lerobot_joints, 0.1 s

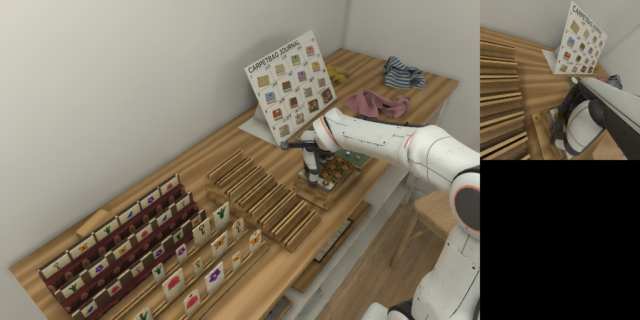R joints 28 -5 121 -33 37 28, 506 -272 864, -1 0 -100, 66 -75 -1, 9, tips 24 45 155, 25 88 157, 9 62 105, -14 57 94, -30 56 85. Torso joints 326. Base. Camera 92 474 1634, 52 -56 -65, -75 -66 -3
{"j1.pos": 28.4, "j2.pos": -5.3, "j3.pos": 121.3, "j4.pos": -33.3, "j5.pos": 37.0, "j6.pos": 27.6, "grip.pos": 6, "thumb_x.pos": 23.8, "thumb_y.pos": 45.0, "thumb_z.pos": 154.8, "index_x.pos": 24.8, "index_y.pos": 88.1, "index_z.pos": 156.6, "middle_x.pos": 9.0, "middle_y.pos": 61.7, "middle_z.pos": 105.0, "ring_x.pos": -13.9, "ring_y.pos": 56.7, "ring_z.pos": 93.9, "little_x.pos": -30.4, "little_y.pos": 55.7, "little_z.pos": 84.8, "t1.pos": 325.7, "forward.pos": 0.0, "left.pos": 0.0, "turn_left.pos": 0.0}

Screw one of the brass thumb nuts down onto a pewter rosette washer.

{"j1.pos": 31.9, "j2.pos": -5.8, "j3.pos": 122.1, "j4.pos": -17.3, "j5.pos": 31.9, "j6.pos": 5.6, "grip.pos": 6, "thumb_x.pos": 23.9, "thumb_y.pos": 45.6, "thumb_z.pos": 154.3, "index_x.pos": 24.4, "index_y.pos": 87.5, "index_z.pos": 156.4, "middle_x.pos": 8.7, "middle_y.pos": 62.0, "middle_z.pos": 105.0, "ring_x.pos": -14.0, "ring_y.pos": 56.7, "ring_z.pos": 93.6, "little_x.pos": -30.1, "little_y.pos": 55.6, "little_z.pos": 85.0, "t1.pos": 325.7, "forward.pos": 0.1, "left.pos": 0.0, "turn_left.pos": 0.0}
